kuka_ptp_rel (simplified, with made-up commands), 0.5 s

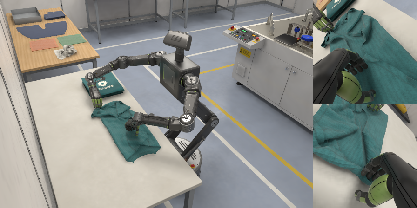R joints 75 40 -83 51 -57 77 91, 562 -260 29, 1 5 -100, -3 100 5, 35, tips 15 22 124, 21 71 125, 4 73 126, -13 72 122, -28 75 109. L joints 68 52 -78 97 105 -62 -54, 447 161 38, 0 0 -100, 0 100 0, 50, tips 14 -14 124, 21 -79 125, 4 -79 126, -13 -80 121, -27 -82 109. Torso joints 374. Base. Camera 991 1458 1274, -39 -71 -58, -88 47 2

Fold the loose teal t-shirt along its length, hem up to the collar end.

R: PTP_REL {A1 2.51, A2 0.57, A3 -4.10, A4 6.80, A5 -6.65, A6 -3.95, A7 9.07}
R: GRIP(35.0)
L: PTP_REL {A1 -0.79, A2 -0.18, A3 -0.14, A4 -0.55, A5 -0.27, A6 0.54, A7 -0.71}
L: GRIP(49.5)
